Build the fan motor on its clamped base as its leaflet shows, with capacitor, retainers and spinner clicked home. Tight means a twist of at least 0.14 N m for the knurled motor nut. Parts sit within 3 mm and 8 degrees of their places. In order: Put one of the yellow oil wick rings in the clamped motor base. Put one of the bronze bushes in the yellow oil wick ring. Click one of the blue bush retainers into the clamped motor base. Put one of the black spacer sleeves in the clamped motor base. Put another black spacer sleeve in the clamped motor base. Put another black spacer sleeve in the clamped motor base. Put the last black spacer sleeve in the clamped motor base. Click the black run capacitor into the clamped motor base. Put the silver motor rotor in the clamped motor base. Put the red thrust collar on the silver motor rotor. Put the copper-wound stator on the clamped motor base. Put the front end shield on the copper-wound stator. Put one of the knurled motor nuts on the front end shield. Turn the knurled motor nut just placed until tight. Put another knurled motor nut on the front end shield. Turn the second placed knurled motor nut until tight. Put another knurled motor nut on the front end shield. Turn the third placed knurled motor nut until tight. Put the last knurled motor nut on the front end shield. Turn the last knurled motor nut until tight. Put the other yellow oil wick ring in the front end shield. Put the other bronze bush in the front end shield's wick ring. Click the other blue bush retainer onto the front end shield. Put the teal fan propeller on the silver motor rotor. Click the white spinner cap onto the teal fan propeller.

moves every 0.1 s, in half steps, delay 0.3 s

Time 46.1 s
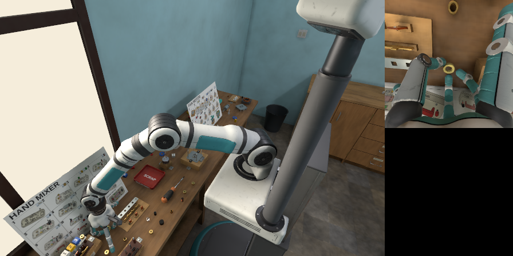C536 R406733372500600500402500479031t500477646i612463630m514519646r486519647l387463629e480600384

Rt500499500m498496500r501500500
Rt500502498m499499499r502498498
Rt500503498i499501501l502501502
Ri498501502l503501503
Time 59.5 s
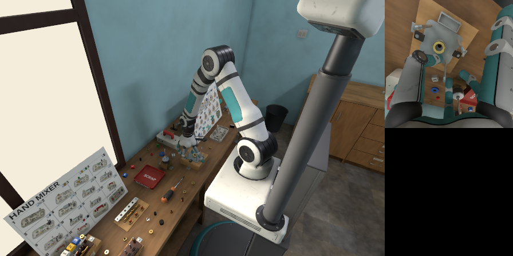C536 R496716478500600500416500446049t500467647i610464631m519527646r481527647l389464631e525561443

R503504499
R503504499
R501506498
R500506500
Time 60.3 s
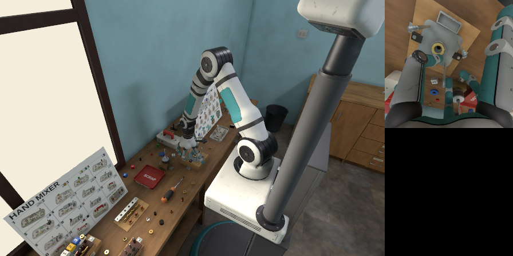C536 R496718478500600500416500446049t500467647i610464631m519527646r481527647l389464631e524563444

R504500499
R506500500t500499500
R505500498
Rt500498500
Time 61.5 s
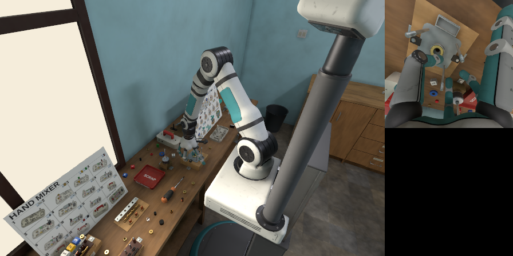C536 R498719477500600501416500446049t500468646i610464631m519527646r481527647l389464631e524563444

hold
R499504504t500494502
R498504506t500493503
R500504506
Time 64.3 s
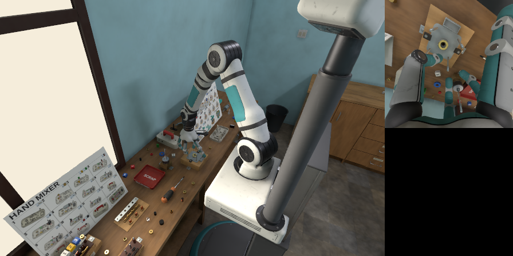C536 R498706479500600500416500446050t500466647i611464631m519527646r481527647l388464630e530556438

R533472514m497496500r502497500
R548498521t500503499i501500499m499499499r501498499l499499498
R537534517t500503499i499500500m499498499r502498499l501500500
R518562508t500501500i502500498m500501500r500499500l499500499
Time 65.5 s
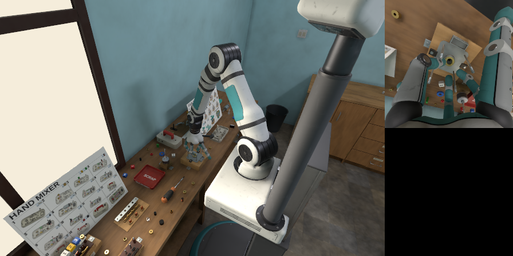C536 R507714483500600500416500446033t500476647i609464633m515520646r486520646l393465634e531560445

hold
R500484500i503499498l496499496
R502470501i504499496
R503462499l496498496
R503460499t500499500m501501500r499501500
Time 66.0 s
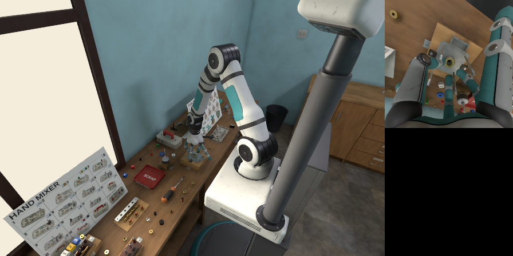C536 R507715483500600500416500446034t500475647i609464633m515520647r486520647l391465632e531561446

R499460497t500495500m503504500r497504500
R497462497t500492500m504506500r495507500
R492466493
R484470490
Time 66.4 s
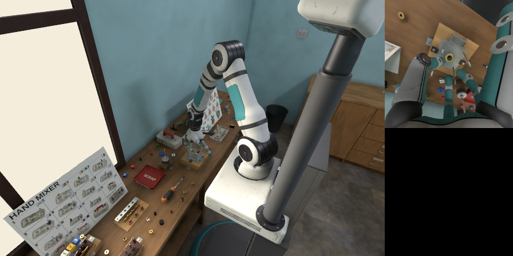C536 R507707483500600500416500446034t500475647i612463629m515521647r485520647l389464631e534556441

R475486485
R468502483
R468516483
R472520484
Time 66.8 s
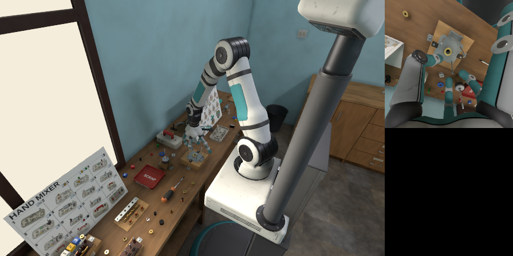C536 R504700482500600500416500446049t500467647i613463629m519526647r481526647l388463630e536552436

R484512490
R497502497
hold
hold
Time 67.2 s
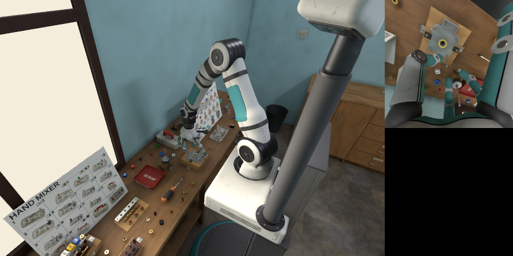C536 R497703478500600500416500446050t500467647i613463629m519526647r480527647l388463630e532554436

R503514499
R503530499
R500536500
R500534500
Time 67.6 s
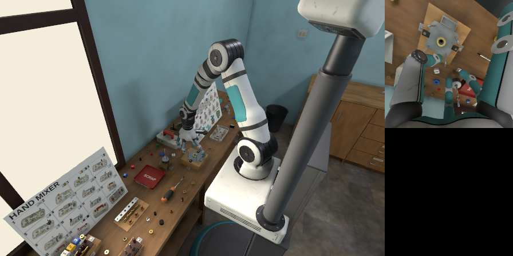C536 R497703478500600500416500446050t500467647i613463629m519526647r480527647l388463630e531554436

R503532499
R503530499
R502520501
R502510501
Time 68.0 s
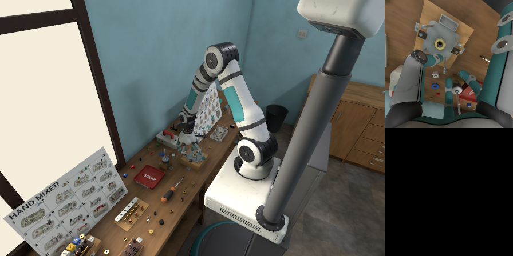C536 R496711478500600500416500446050t500467647i613463629m519526647r480527647l388463630e527558440

R503504499
R503504499
R503504499
R502504501
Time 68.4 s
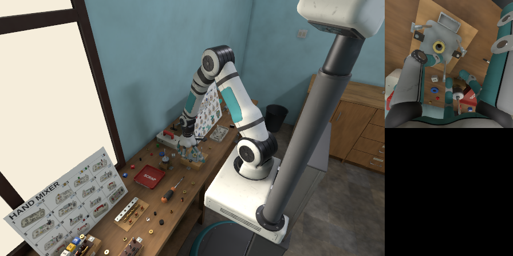C536 R496715478500600500416500446050t500467647i613463629m519526647r480527647l388463630e525562443

R501506498
R501506498
R502504501
R502504501
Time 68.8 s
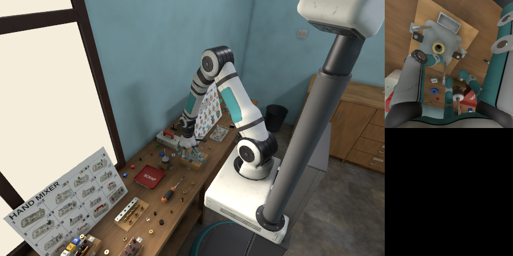C536 R497717478500600500416500446050t500467647i613463629m519526647r480527647l388463630e525562443

R503502499
R504500499
R506498500
hold
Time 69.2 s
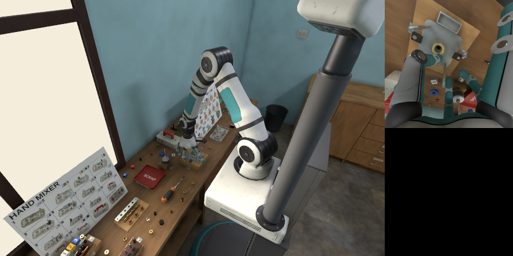C536 R497718478500600500416500446050t500467647i613463629m519526647r480527647l388463630e524563444

R504500499
R504500499
R505500498
hold
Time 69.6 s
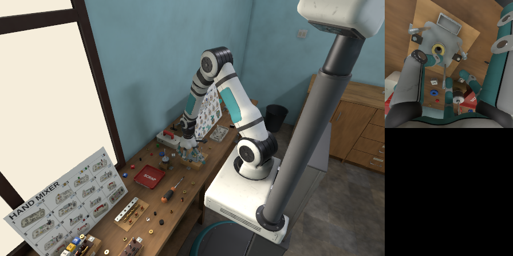C536 R497718478500600500416500446050t500467646i613463629m519526647r480527647l388463630e524563444

R503500497
R501502496
R502502494t500498501
R504502495
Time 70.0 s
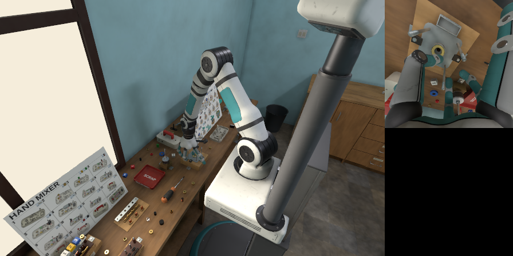C536 R498718478500600500416500446049t500468646i613463629m519526647r480527647l388463630e525563444

R506502496
R506504496
Rt500496502
R502504501t500495502
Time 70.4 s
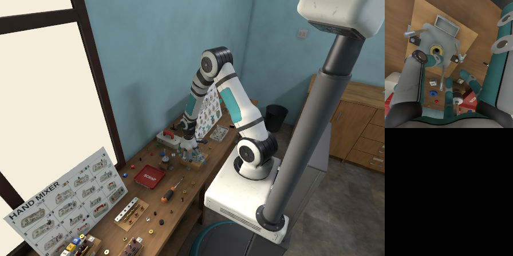C536 R498719477500600500416500446049t500469646i613463629m519526647r480527647l388463630e524563444

R499504504
Rt500494502
R500504506t500493502
R501500504
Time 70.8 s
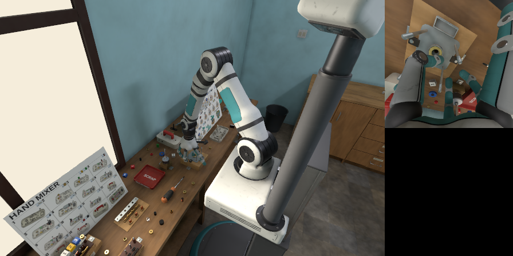C536 R498719476500600500416500446048t500470646i613463629m519526647r480527647l388463630e524563444

R501500504
R501500504t500498501
R501500504
hold
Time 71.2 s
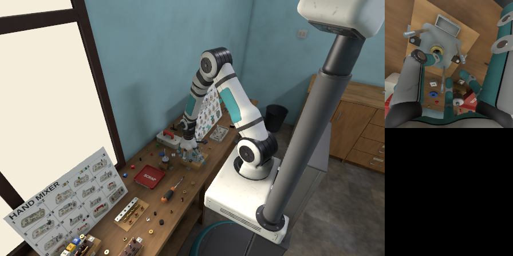C536 R498720477500600500416500446051t500465647i613463629m519526647r480527647l388463630e524564445

R502502505t500499500
hold
R502500505
R502498505t500499501
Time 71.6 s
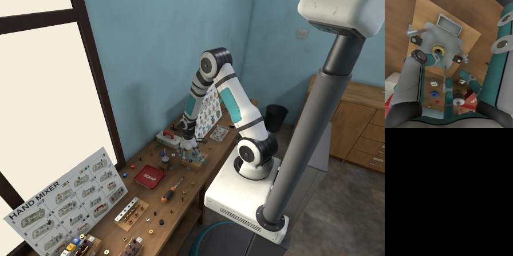C536 R498720478500600500416500446051t500465647i613463629m519526647r480527647l388463630e524564445

R503486503
R502474501
R503468499t500501500
R503468499t500501499
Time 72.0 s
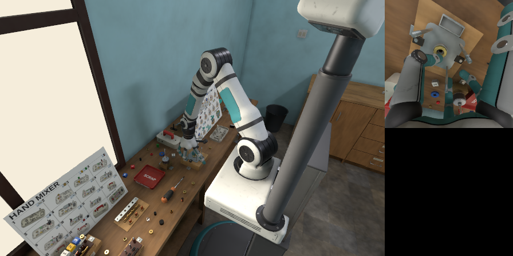C536 R498719479500600500416500446051t500466647i613463629m519526647r480527647l388463630e524564446

R503468499t500501499
R502468501
R502468501
R503470499
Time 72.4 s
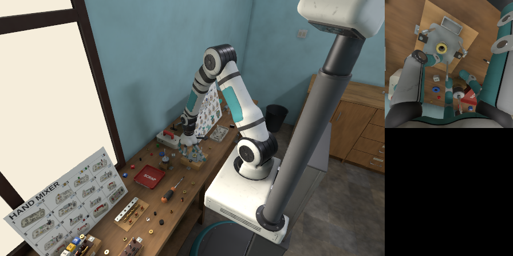C536 R498713479500600500416500446050t500466647i613463629m519526647r480527647l388463630e527560442

R500482500
R500494500
hold
hold
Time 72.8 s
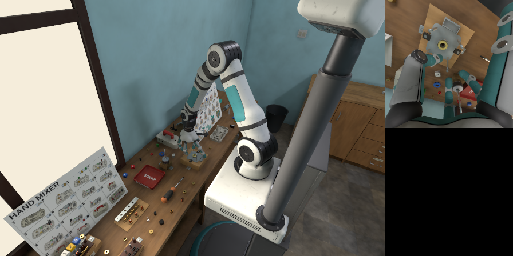C536 R498706479500600500416500446050t500467647i613463629m519526647r480527647l388463630e530556438

R503484499t500502500m499498500r502497499l499500499
R504468499t500505500m497496500r504495499
R508456501m497496500
R515454505t500505500m497496500r503496500
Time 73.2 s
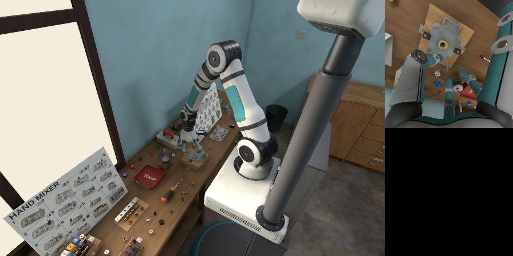C536 R498706479500600500416500446050t500467647i613463629m519526647r480527647l388463630e530556438

R533470514t500501500m499499500r500499500
R548498521t500502499i497501503m498498499r501499499l499500499
R538534517t500501500i500500501m499498500r501499500l498499498
R518562508t500502500m499498500r501499500
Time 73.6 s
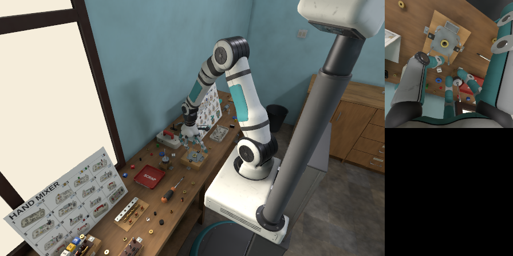C536 R500697480500600500416500446039t500472647i613463629m516522647r484522646l389464631e535551433

R506566502t500501500i498501502m499499500l499500499
R503554499t500502499m499499499r501499499l501500501
R503540499t500501500i502499498m499499500r499500500l498500498
R503530499t500501500i502499498m499498500r500499500l499500499
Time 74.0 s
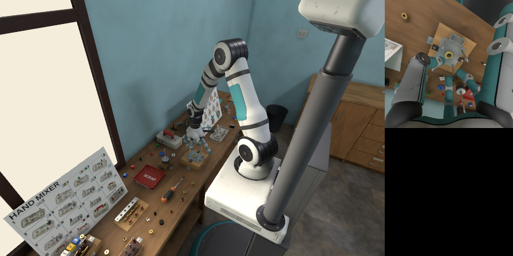C536 R507706483500600499416500446035t500474646i612464630m515520647r485521646l389464631e535554439

R503516499i501500499m499499500
Rt500501500i499501501r501499500l501500500
Rt500500501i502499498m501501500r500500501l496499496
Rl496499496
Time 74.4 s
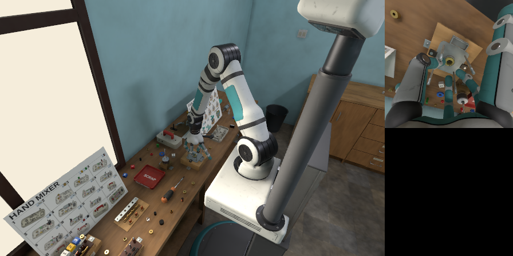C536 R507715483500600500416500446033t500475646i611464631m514519646r485520646l391465632e531560445

Ri502499498l494498495
R501504498
R501510496l498499498
R503512497l497499497
R503510497l497499497
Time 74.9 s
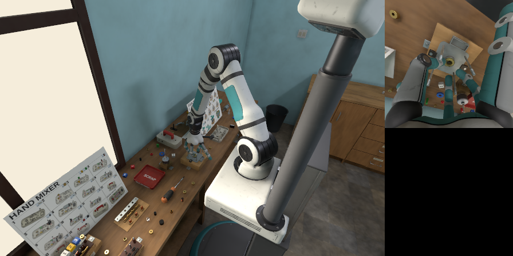C536 R507715483500600500416500446033t500475647i612463630m514520646r485520647l391465633e531561446

hold
hold
Rt500503499m499499500r502498499l498499498
R502500501t500506499m497496500r504495499
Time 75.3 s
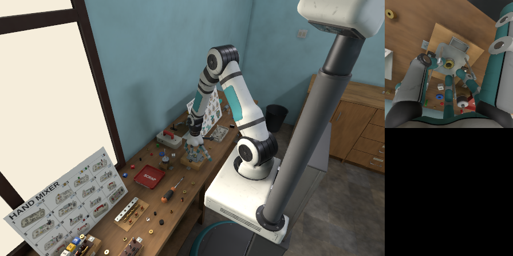C536 R507717482500600500416500446034t500475647i613463629m514520646r485520647l390464632e530562447

Rm495493500r506493500
Rt500504500m497496500r503496500
Rt500504501m497496500r503496500
Rt500504501m497497500r502497500
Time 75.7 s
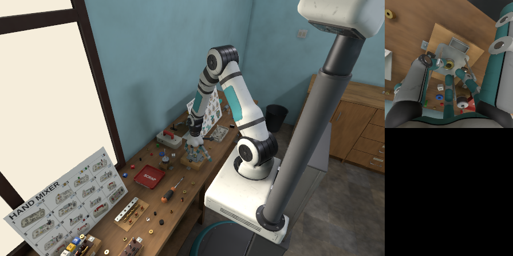C536 R507718482500600500416500446027t500479646i613463629m513518647r487517646l389464631e530562447

Rt500501500m499499500r501499500
Rt500502499i498501502m498497499r502497499l501500500
Rt500502500i500500499m499499500r501499500l499500499
R501502498t500503499i499501501m499498499r501498499l499500499
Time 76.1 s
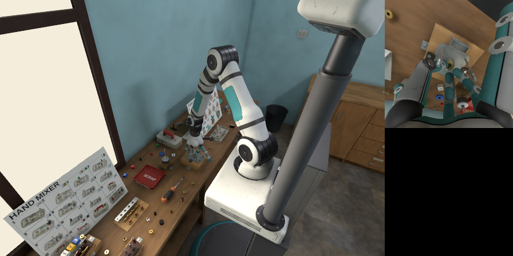C536 R507718482500600500416500446016t500484647i613463629m509513647r491513647l388464630e530562447

R501506498i497501502l499500499
R502506501t500500501i501500499m500499500r500499500l496499496
R502506501t500499501m500500501r500500501l496499496
Ri503499498l496499496
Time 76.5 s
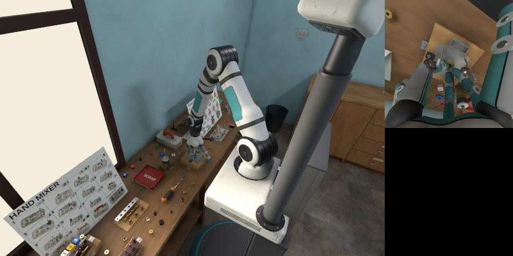C536 R507718482500600500416500446011t500487646i612464630m508511646r492511646l391464632e530563447

R502500501l498499498
hold
R500500500
R499500497l496499496
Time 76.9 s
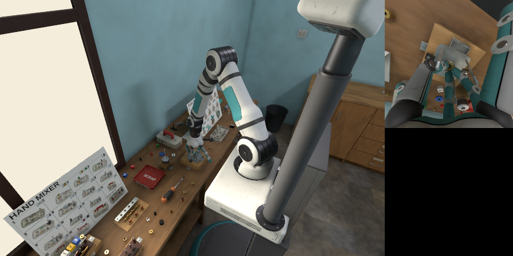C536 R507720483500600500416500446012t500486647i613463629m508511647r492511647l391465633e529564448

R501500496
hold
R503500497
R505500498r500501500
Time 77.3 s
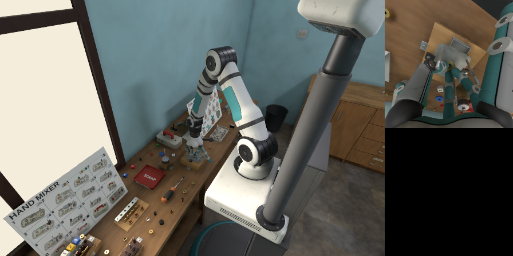C536 R507720483500600500416500446011t500486647i613463629m508511647r492511647l391465633e529564448

R504502499
Rm501501500
R501502503r500501500
R499502502m501501500
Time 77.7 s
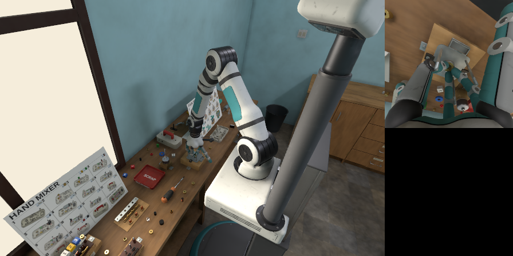C536 R507720482500600500416500446011t500486647i613463629m508511647r492511647l391465632e529564448

Rr499501500
R498502499t500499500
R499504497
R501504496r499500500
R503504497
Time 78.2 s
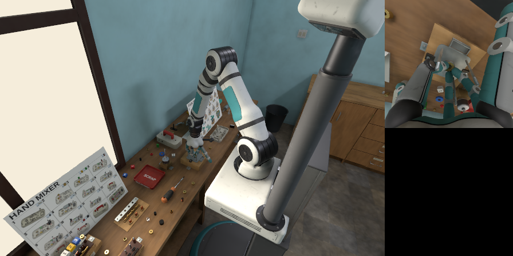C536 R507720482500600500416500446011t500487646i613463629m508511646r492511646l391465632e529564449

R504504499
hold
R504504501r500500501
Rt500498501
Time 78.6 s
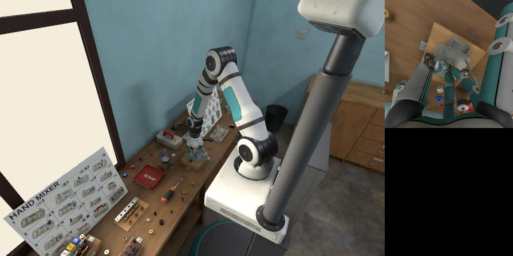C536 R507720482500600500416500446011t500486646i613463629m508511646r492511646l391465632e529564449

R502506501m501501501
hold
R503504499
R503500499t500496502m502504502r497503502
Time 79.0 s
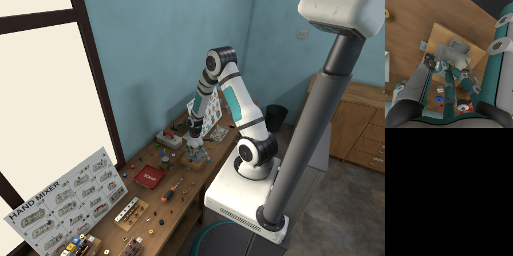C536 R507720482500600500416500446011t500487646i613463629m508511646r492511646l391465632e529564449

R503494499t500491502m504508502r495507502
R503488499t500489501m506509501r493509501
R503484499t500494500m503505500r496505500
R503482499t500500499m501501499r499501499
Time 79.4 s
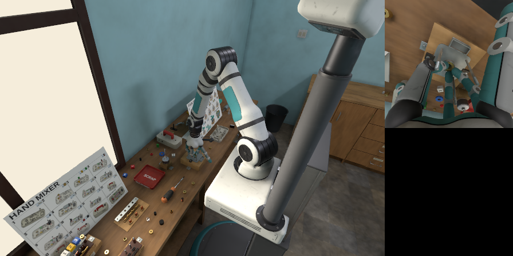C536 R507720482500600500416500446014t500485647i613463629m509512647r491512647l391465632e529564449

R502482501
R502484501m499499499
R503490499m500499500
hold
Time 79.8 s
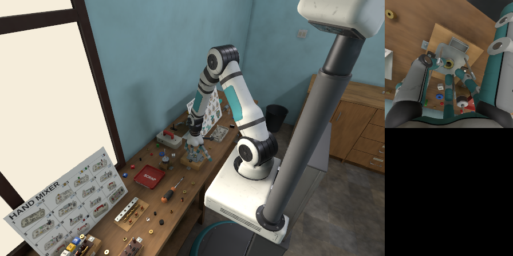C536 R507717482500600500416500446028t500478647i613463629m513518647r487518647l391465632e530562447

hold
R500498500
R500496500
R503482499
R503468499
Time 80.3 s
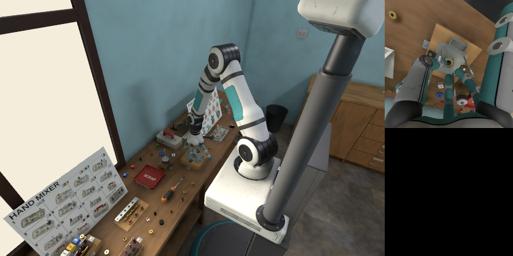C536 R507715482500600500416500446027t500478647i613463629m513517647r487517647l391465632e531561446

R503460499
R501458498
R499458497
R500458494500498500500
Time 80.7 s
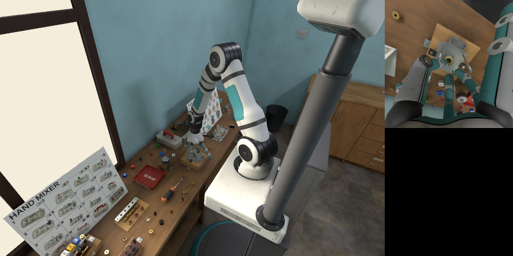C536 R507711482500600500416500446027t500478647i613463629m513517647r487517647l391465632e533558443

R499460485500494500500
R492464474500492500500
R484472454500488500500
R475482430500484500500
